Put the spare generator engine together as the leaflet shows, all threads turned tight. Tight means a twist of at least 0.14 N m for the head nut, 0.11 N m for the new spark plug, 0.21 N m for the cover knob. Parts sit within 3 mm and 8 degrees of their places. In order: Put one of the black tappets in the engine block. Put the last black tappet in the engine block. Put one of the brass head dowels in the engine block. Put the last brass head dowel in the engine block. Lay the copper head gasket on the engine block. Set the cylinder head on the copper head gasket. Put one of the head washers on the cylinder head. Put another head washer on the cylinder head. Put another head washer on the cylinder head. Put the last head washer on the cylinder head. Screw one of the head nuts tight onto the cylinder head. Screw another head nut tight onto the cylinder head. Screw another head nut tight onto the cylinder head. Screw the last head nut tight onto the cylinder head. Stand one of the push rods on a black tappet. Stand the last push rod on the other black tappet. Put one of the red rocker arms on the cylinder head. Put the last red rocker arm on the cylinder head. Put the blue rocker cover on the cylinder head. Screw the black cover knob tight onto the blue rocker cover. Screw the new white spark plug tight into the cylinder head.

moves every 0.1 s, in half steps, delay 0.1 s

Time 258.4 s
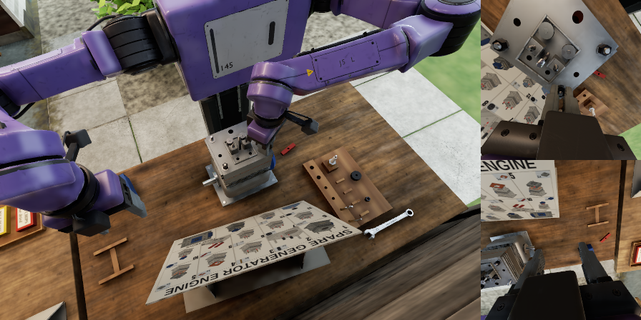C563 R443606278500600500409500459061e379577326 L512632328500600499565500576012e591571356

L497502503502644501500e500568494
L497502503502644501500e497568497
L499502504500644500500
L499502504500646500500e492566499
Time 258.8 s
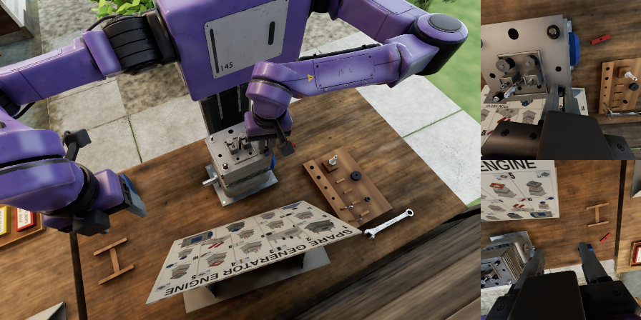C563 R443606278500600500409500459061e379577326 L512632328500600500600500503012e591582355

L499500504500646500500e489566501
L499500504500646500500
L499500504502644501500e482564502
L499500504500644500500
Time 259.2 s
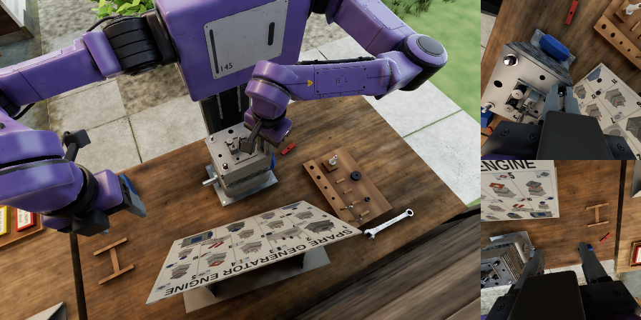C563 R443606278500600500409500459061e379577326 L512632328500600499569499428012e590592355

L499500504500644500500e478566507
L499500504500638500500
L499500502500600500500
hold
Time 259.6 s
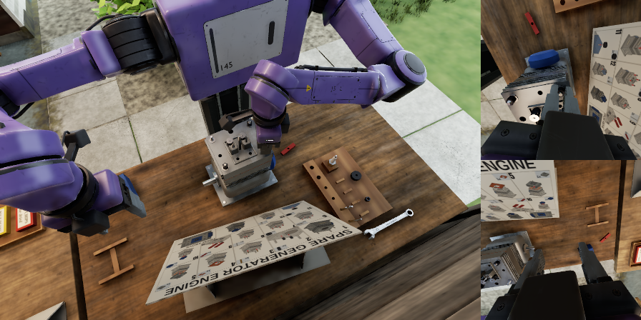C563 R443606278500600500409500459061e379576326 L512632328500600499493499400012e587602356

hold
L499500502
hold
hold
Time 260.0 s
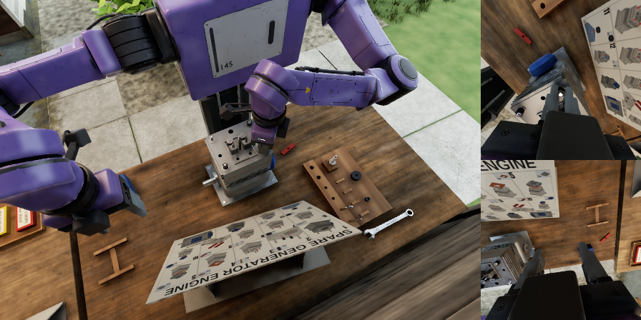C563 R443606278500600500409500459061e379576326 L512632328500600499470500404012e585605356

L499500502500500500510
hold
hold
hold
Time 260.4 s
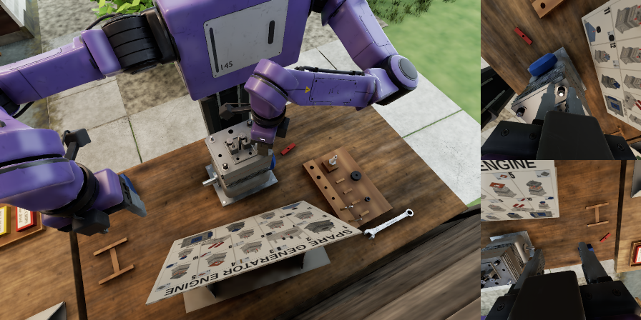C563 R443606278500600500409500459061e379576326 L511632328500600499470500404022e585605356

L502500501500476500500
L502500501500432500500e511476498
L502500501500390500500
L500500500500366500500e519448494
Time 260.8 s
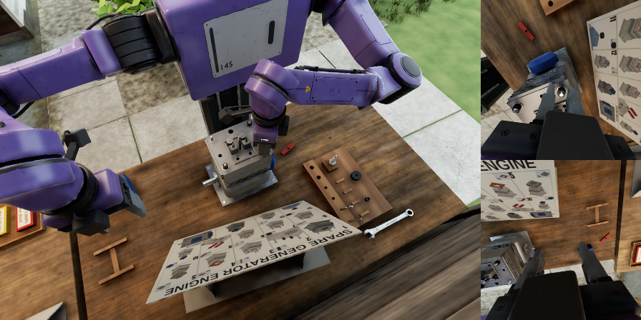C563 R443606278500600500409500459061e379576326 L512632328500600499491499400022e586603356

L500500500500358500500
L500500500499356502500e518444498
L500498500499356502500
L500498500499356502500e513444500
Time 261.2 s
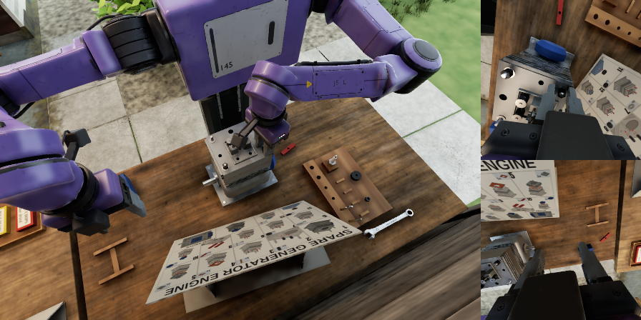C563 R443606278500600500409500459061e379577326 L512632328500600500567499426022e589594355

L500498500500358500500
L500500500502358501500e507442498
L500500500500358500500
L500500500500356500500e503440503
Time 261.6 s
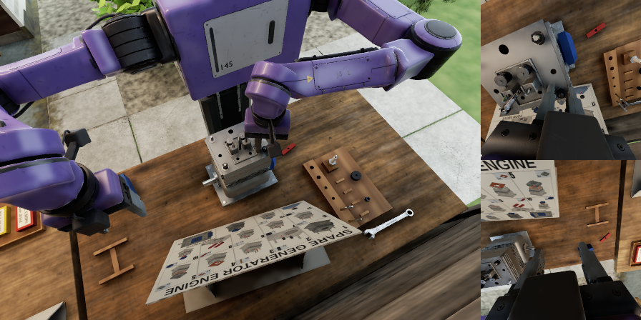C563 R443606278500600500409500459061e379576326 L511632328500600500600500500022e591583355

L500498500500356500500
L500498500499356502500e498442506
L500500500500358500500
L500500500500358500500e495440509
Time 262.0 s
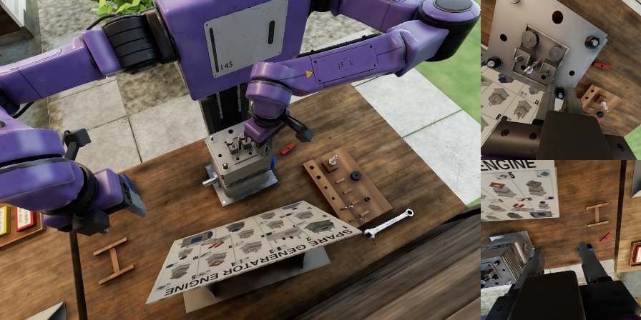C563 R443606278500600500409500459061e379576326 L511632328500600500567500575022e591572356

L502500501500358500500e489440509
L500500500500356500500
L499500502500356500500e483438511
L500498500500356500500
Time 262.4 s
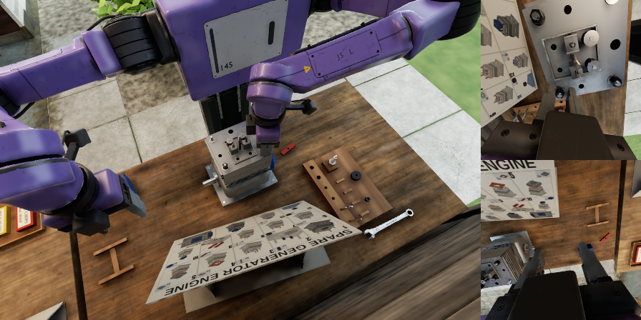C563 R443606278500600500409500459061e379577326 L511632328500600500489500599022e589562357

L502498501499358502500e480440514
L502498501500358500500
L500500500499358502500e471440516
L500500500502356501500
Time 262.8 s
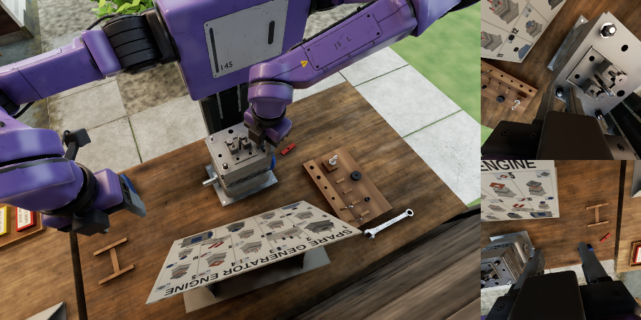C563 R443606278500600500409500459061e379576326 L512632328500600500419500559022e585551359

L500500500500356500500e463440521
L500500500500356500500
L500500500500358500500e454442524
L500498500499358502500
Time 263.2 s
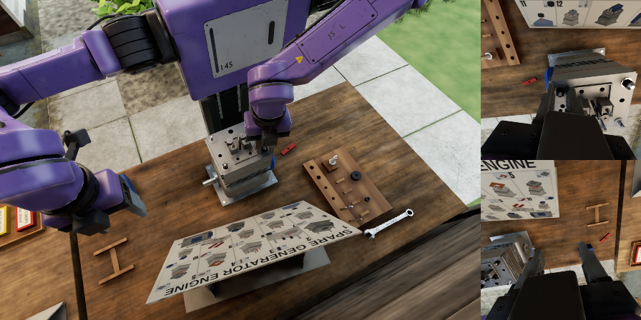C563 R443606278500600500409500459061e379576326 L511632328500600500402500479022e578540363

L500498500500358500500e446444528
L502498501500358500500
L502500501500382500500e449460527
L500500500500426500500
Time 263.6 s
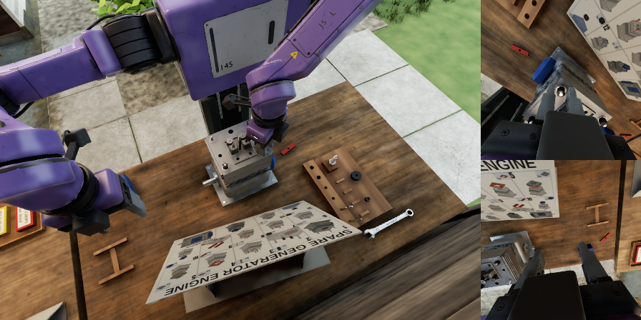C563 R443606278500600500409500459061e379576326 L511632328500600500450500414022e569530367

hold
hold
hold
hold
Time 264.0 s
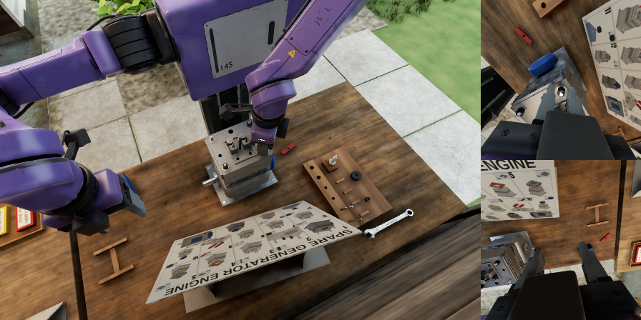C563 R443606278500600500409500459061e379577326 L511632328500600500471500404022e564527370

hold
hold
L500500500500500500478
hold
hold
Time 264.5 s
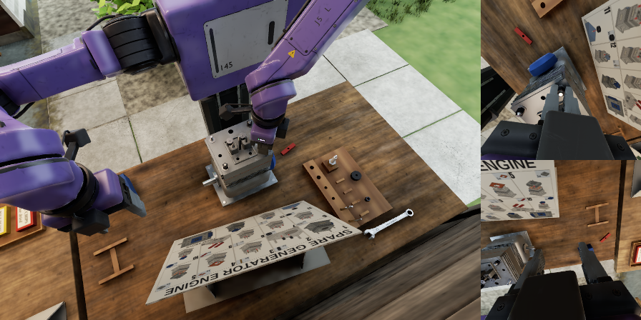C563 R443606278500600500409500459061e379577326 L511632328500600500470500405012e565527370

hold
L502500501500526500500
L501500503500570500500e536524483
L501500503500612500500
L502500501500634500500e564552469
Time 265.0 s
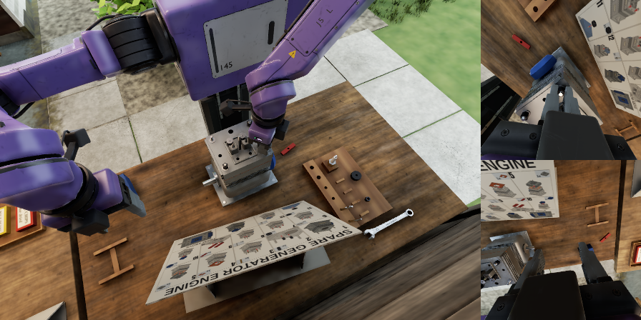C563 R442606278500600500409500459061e379577326 L511632328500600500450500413012e566529369

L502500501500640500500
L500500500500642500500e558566471
L500500500500642500500
L500500500500642500500e549570474
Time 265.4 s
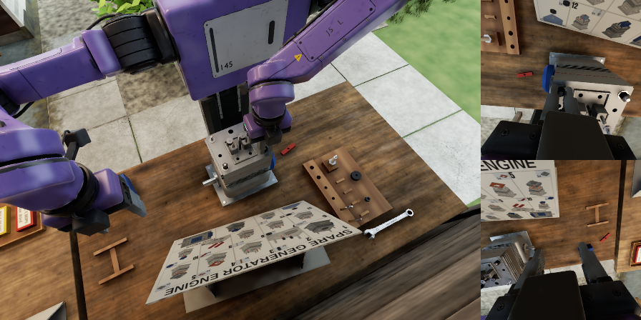C563 R443606278500600500409500459061e379576326 L512632328500600500403500477012e576537364

L498500499502642501500
L498500499502644501500e539570478
L498500499502644501500
L496500499500644500500e529570483
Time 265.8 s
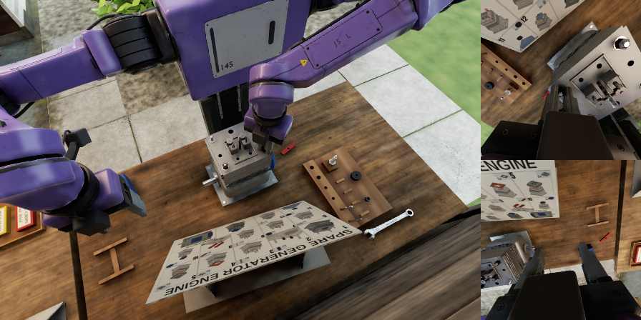C563 R443606278500600500409500459061e379576326 L512632328501600500418501557012e584548360

L496500501500642500500
L496500501500642500500e522568486
L496500501502642501500
L495500502502644501500e515570488
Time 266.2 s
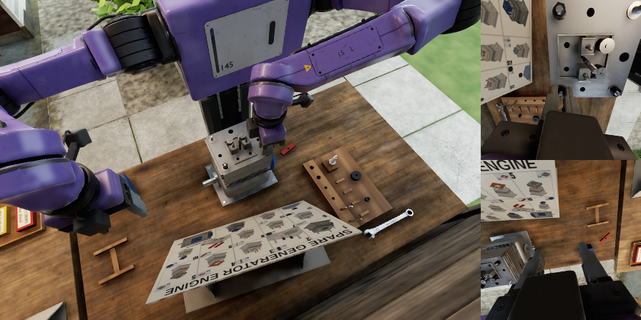C563 R443606278500600500409500459061e379576326 L512632328501600499487501599012e588559358

L495500502502644501500
L495500502502644501500e511566493
L494500504502642501500e508564494
L494500504502642501500
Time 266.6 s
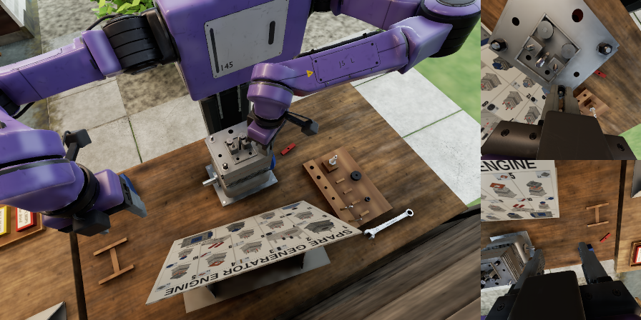C563 R443606278500600500409500459061e379576326 L512632327501600499565500576012e591570356

L496500505502644501500e502568494
L496500505502644501500
L496500505502644501500e498570499
L498500506502644501500
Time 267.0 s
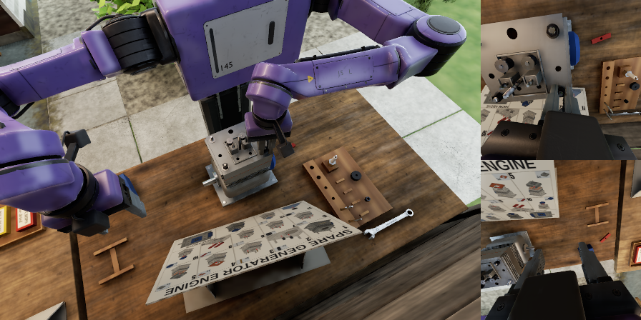C563 R443606278500600500409500459061e379576326 L512632327500600499600500502012e591581355

L498500506502644501500e493566502
L500500506502644501500
L500500506500644500500e484566503
L500500506500644500500
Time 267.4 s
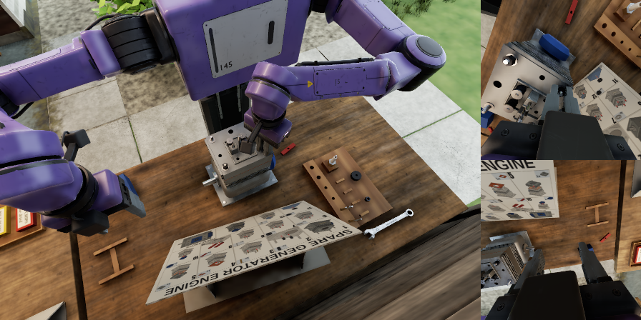C563 R442606278500600500409500459061e379576326 L511632327500600499569500427012e590592355

L501500504501644498500e480562504
L501500504500644500500
L501500503500618500500
L501500503500574500500
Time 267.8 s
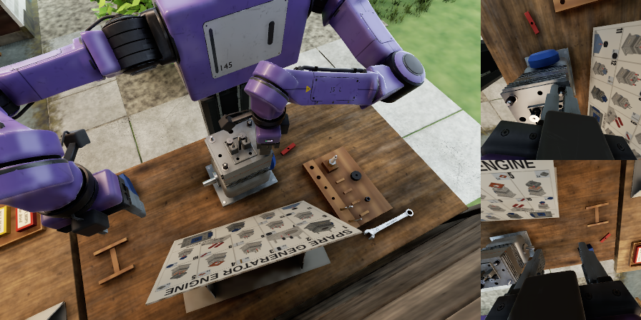C563 R442606278500600500409500459061e379577326 L511632328500600500493500400012e587602356

L501500503500534500500
hold
hold
hold
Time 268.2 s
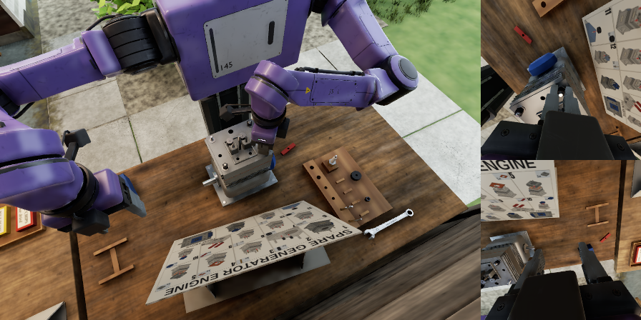C563 R443606278500600500409500459061e379577326 L511632328500600499472499404012e586605357

L501500503500504500510
hold
hold
hold
L500492500
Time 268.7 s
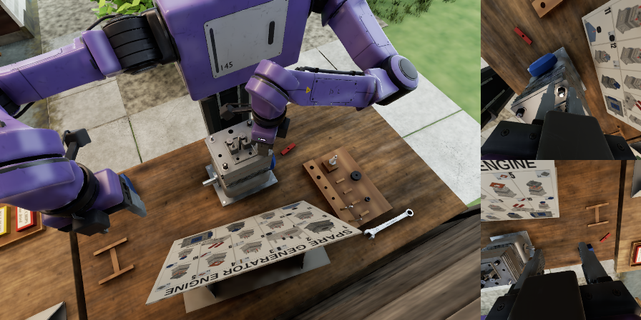C563 R443606278500600500409500459061e379577326 L512633328500600499470499404022e586605357

L500480500
L506462500500480500500e509462492
L518444504500442500500e523430493
L531432508500406500500e538402500
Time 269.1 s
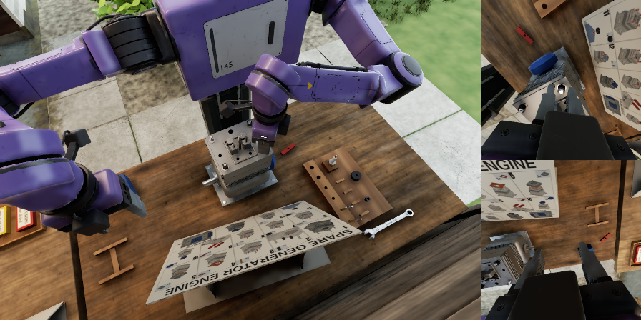C563 R443606278500600500409500459061e379577326 L512629328500600499475499403022e586603356

L540428512502386501500e552388514
Re499494502 L549428512502378501500e555384525
L552430514502376501500e555386538
L556432515500374500500e551392547
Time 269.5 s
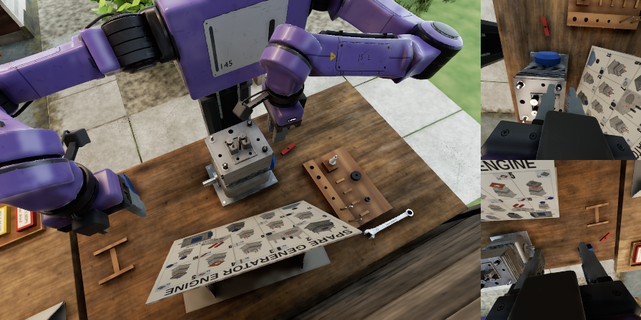C563 R443606278500600500409500459061e379576326 L519617330500600500539500408022e594585357

L559434514500374500500e548398557
L561436514500374500500e544404564
L564440516502374501500e541412571
L566444516502374501538e537418578
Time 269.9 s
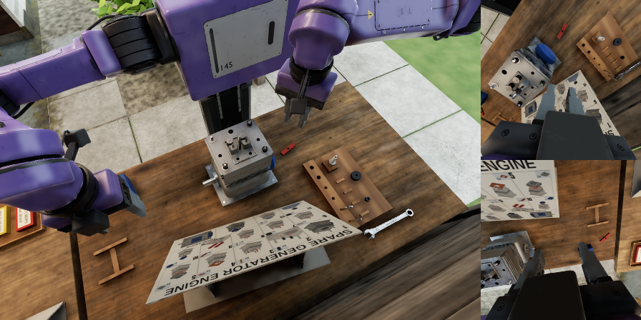C563 R443606278500600500409500459061e379576326 L529606332500600499591500459022e603568366

L570448518500374500500e533426583
L572452518500376500500e530434586
L574456519500376500500e526442589
L578462518502376501500e523454588
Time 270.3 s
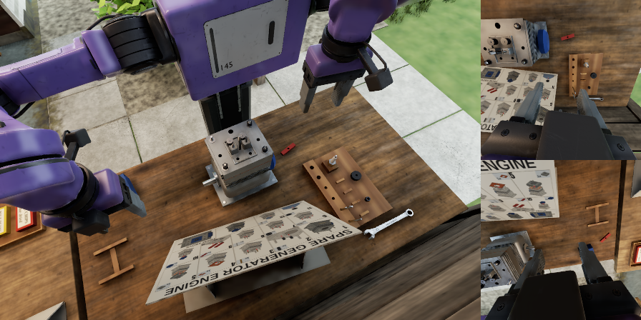C563 R443606278500600500409500459061e379576326 L541597335500600499595501530060e609555380

L580468519503374499500e519462587
L582474520503374499500e517472586
L584480520501374498500e517480586
L586490521500376500500
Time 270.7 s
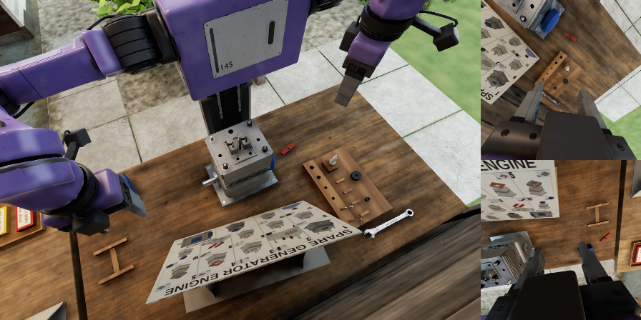C563 R443606278500600500409500459061e379576326 L554592338500600500550500587060e613548395

L585498523500376500500
L586506521500376500500
L584514520503374499500e511510565
L582522520503374499500e512518559
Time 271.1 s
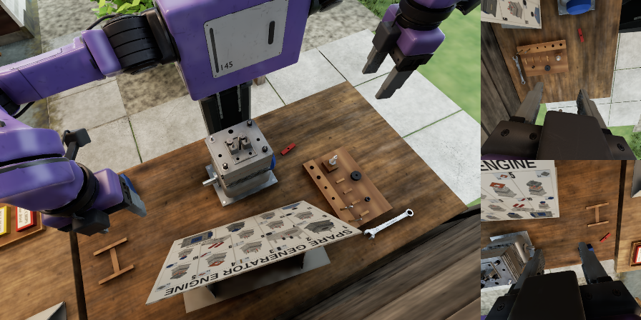C563 R443606278500600500409500459061e379576326 L569591341499600499479501598060e616547409

L580532519503374499500e512522553
L576540518501374498500e510524550
L572548518501376498500e512528546
L560552516500382500500
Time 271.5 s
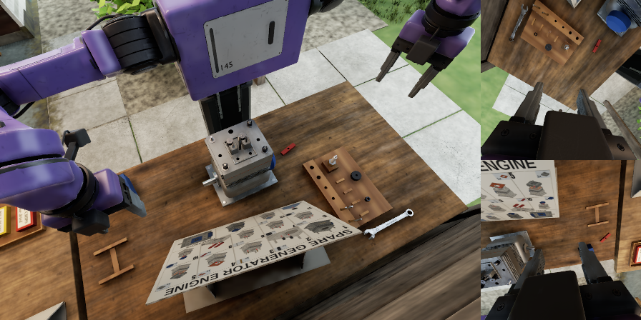C563 R443606278500600500409500459061e379576326 L582597344500600500418500558060e618550419

L549552512500396500500
L532542507500422500500
L516524503501456498500
hold
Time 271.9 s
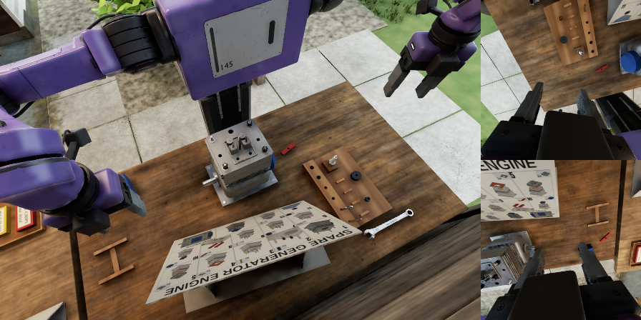C563 R443606278500600500409500459061e379576326 L590605346499600500400499504060e619555425

hold
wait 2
L502500501
hold
L502500501
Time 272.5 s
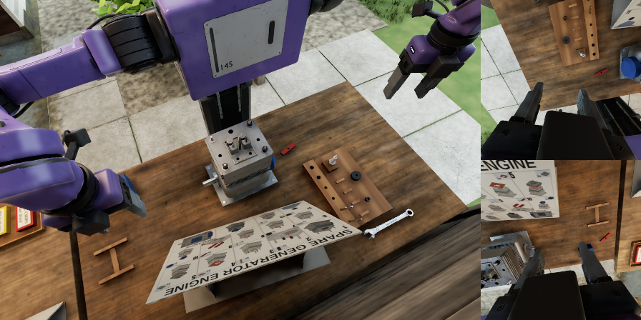C563 R443606278500600500409500459061e379576326 L590606346500600500400500500060e619555425

L503500499
hold
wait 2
B499500500
B490500500
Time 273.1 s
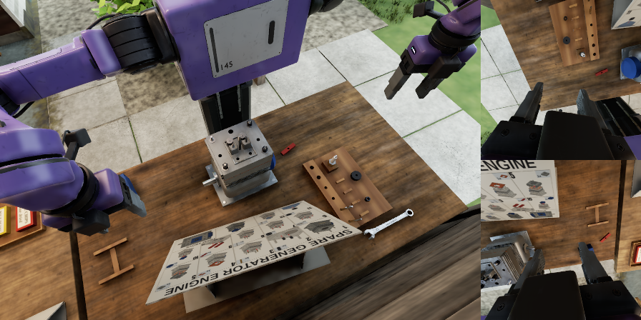C563 R443606278500600500409500459061e379576326 L591606346500600500400500500060e619555425

B476500500
B463500499
B462500499
B472500499
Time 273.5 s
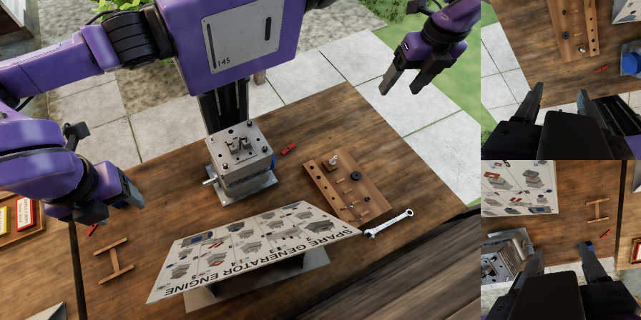C563 R440606284500600501409500459061e375576334 L588606352500600500400500501060e616555433

hold
hold
L510508482
hold
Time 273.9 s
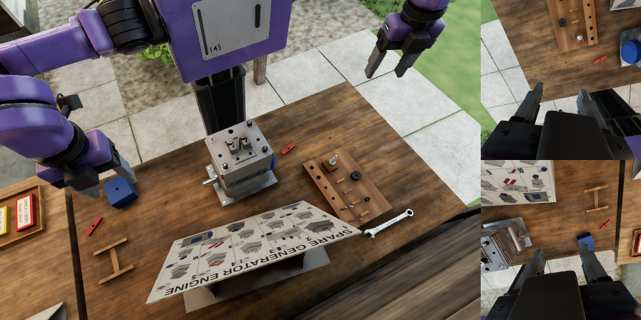C563 R435605293500600499409500459061e372576341 L584605361500600499400500501060e613555439

hold
hold
hold
hold
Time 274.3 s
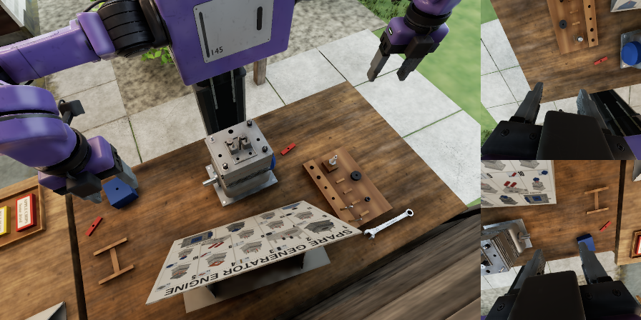C563 R436606293500600500409500459061e372576340 L584605361500600499400500501060e613555439

hold
hold
hold
L502510488500488500500
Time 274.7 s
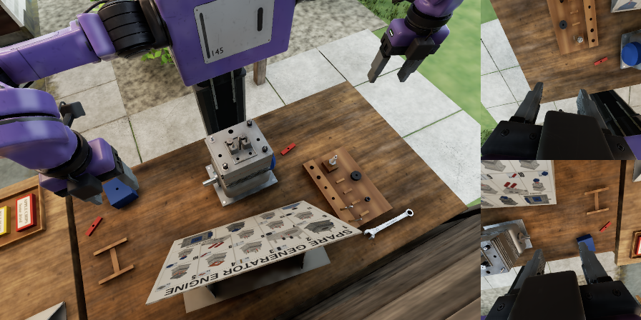C563 R436606291500600500409500459061e372576340 L585606360500600500400500501060e613555439

L507526467500474500500
L512552441500456500500
L515574427500444500500
L515590420500436500500
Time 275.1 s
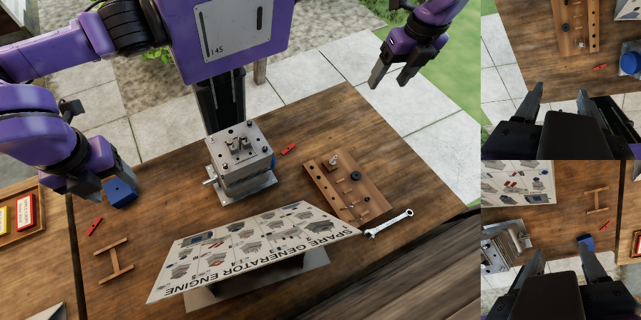C563 R436606292500600500409500459061e372576340 L585609356500600500401500489060e613553435

L515600420498432499466e492494413
L515602419498430499500e491504408
L515604419497428501500
L515606419497428501500
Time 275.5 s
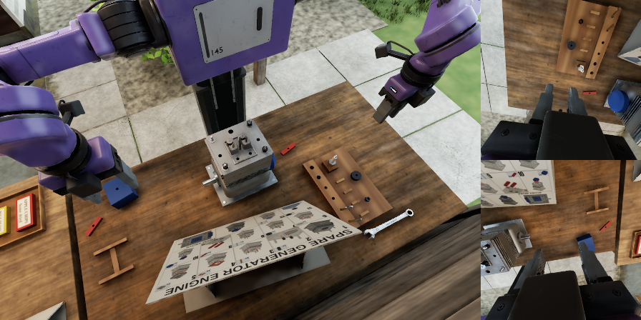C563 R436606292500600500409500459061e372576340 L588625342500600501412501452026e611551420

L517606419498428499500
L516606421498428499500e475530400
L515606420498428499500e474542404
L514608422498428499500e470552407
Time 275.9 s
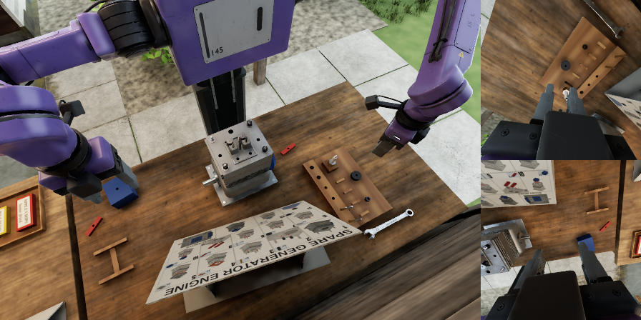C563 R436606292500600500409500459061e372576340 L590643329500600501439501421026e607553403

L514608422496430499500e464558407
L515606427496432499500e461564415
L512600434498436499500e462570426
L509584448498446499500
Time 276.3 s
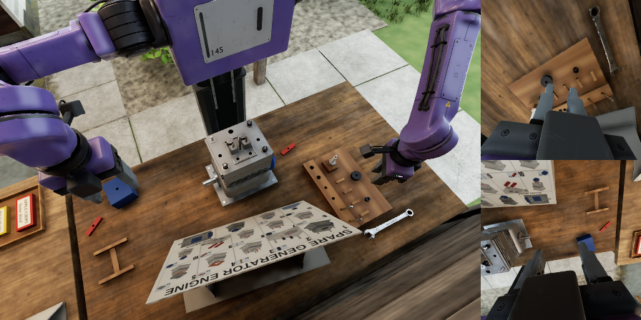C563 R436606292500600500409500459061e372576340 L593661316500600501476501403026e601563387

L506564464498460499500
L505538480498476499500
L503518492
L500504500498496499500
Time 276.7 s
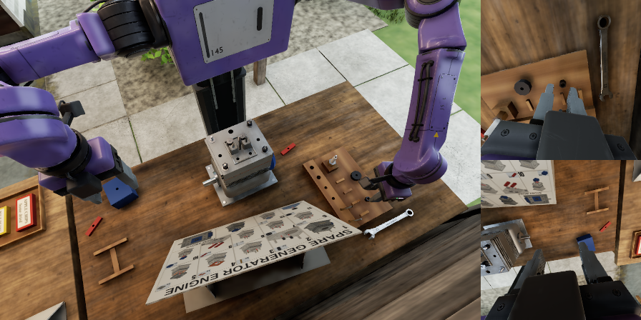C563 R436606292500600500409500459061e372576340 L594673309500600501502501400026e596572379

L500500500
hold
hold
hold
L500516500500502500500
